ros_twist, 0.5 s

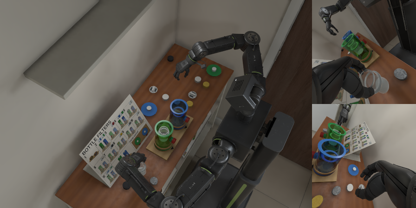R 463 -178 252, 0 0 -100, 62 78 0, 30, tips 13 18 104, 20 61 105, 5 60 105, -8 34 55, -18 32 50. L 403 355 147, 1 0 -100, 0 100 0, 44, tips 13 -11 104, 20 -68 105, 5 -67 105, -8 -34 50, -18 -34 44. Base. Camera 21 826 1704, 28 -45 -85, -85 -53 0

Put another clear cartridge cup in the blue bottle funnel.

right_twist: {linear: {x: 0.000, y: 0.000, z: 0.000}, angular: {x: 0.00, y: 0.00, z: 0.00}}
right_gripper: {position: 0.059}
right_thumb: {thumb_x: 0.000, thumb_y: -0.055, thumb_z: -0.002}
right_index: {index_x: -0.010, index_y: 0.057, index_z: -0.005}
right_middle: {middle_x: 0.000, middle_y: -0.049, middle_z: -0.077}
right_ring: {ring_x: 0.000, ring_y: 0.000, ring_z: 0.000}
right_little: {little_x: 0.000, little_y: 0.000, little_z: 0.000}
left_twist: {linear: {x: 0.000, y: 0.000, z: 0.000}, angular: {x: 0.00, y: 0.00, z: 0.00}}
left_gripper: {position: 0.029}
left_thumb: {thumb_x: 0.000, thumb_y: 0.000, thumb_z: 0.000}
left_index: {index_x: 0.000, index_y: 0.000, index_z: 0.000}
left_middle: {middle_x: 0.000, middle_y: 0.000, middle_z: 0.000}
left_ring: {ring_x: 0.000, ring_y: -0.002, ring_z: -0.003}
left_little: {little_x: -0.001, little_y: -0.002, little_z: -0.003}
cmd_vel: {linear: {x: 0.000, y: 0.000}, angular: {z: 0.000}}
